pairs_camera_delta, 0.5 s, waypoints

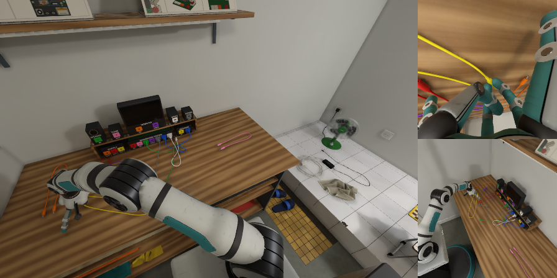R -611 309 775, -32 61 73, -88 -48 1, 28, tips 0 28 100, 112 -36 129, 10 15 148, -11 16 148, -111 -36 129. Base. Camera 783, 0 -73 -68

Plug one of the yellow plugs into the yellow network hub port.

position x=+0 y=+9 z=+8 rotation rx=+0.0 ry=-0.1 rz=+0.1 grip=-14 thumb thumb_x=+0 thumb_y=+0 thumb_z=+0 index index_x=+0 index_y=+0 index_z=+0 middle middle_x=-8 middle_y=-1 middle_z=-3 ring ring_x=+9 ring_y=-3 ring_z=-4 little little_x=+0 little_y=+0 little_z=+0 | base forward=+0 left=+0 turn_left=+0.0
